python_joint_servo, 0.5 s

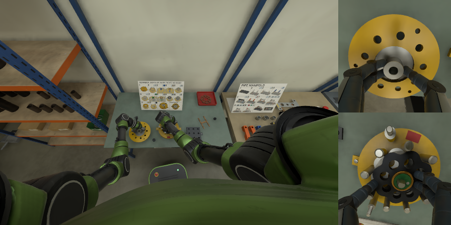R joints -26 13 62 -38 -86 -70, 492 -93 871, -1 2 -100, -21 98 2, 71, tips 0 -42 144, 12 46 146, -12 46 146. L joints 4 10 66 38 -88 71, 497 181 876, 0 0 -100, -17 -98 0, 30, tips 0 23 145, 12 -24 146, -12 -23 146. Torso joints 839. Base. Head -11 60. Camera 100 -12 1828, 49 -9 -87, -19 -98 0
right.servo_j([-0.451, 0.224, 1.081, -0.655, -1.508, -1.221])
right.gripper.move(0.071)
right.move_thumb(0.000, -0.042, 0.144)
right.move_index(0.012, 0.046, 0.146)
right.move_middle(-0.012, 0.046, 0.146)
left.servo_j([0.067, 0.179, 1.152, 0.672, -1.534, 1.232])
left.gripper.move(0.030)
left.move_thumb(0.000, 0.023, 0.145)
left.move_index(0.012, -0.024, 0.146)
left.move_middle(-0.012, -0.023, 0.146)
torso.move(0.839)
base.move(0.000, 0.000, 0.000)
head.move(-0.186, 1.050)

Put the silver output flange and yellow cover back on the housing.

right.servo_j([-0.450, 0.219, 1.100, -0.652, -1.517, -1.231])
right.gripper.move(0.082)
right.move_thumb(0.000, -0.047, 0.144)
right.move_index(0.012, 0.052, 0.146)
right.move_middle(-0.012, 0.052, 0.146)
left.servo_j([0.069, 0.174, 1.176, 0.673, -1.550, 1.243])
left.gripper.move(0.015)
left.move_thumb(0.000, -0.009, 0.129)
left.move_index(0.012, 0.005, 0.133)
left.move_middle(-0.012, 0.005, 0.134)
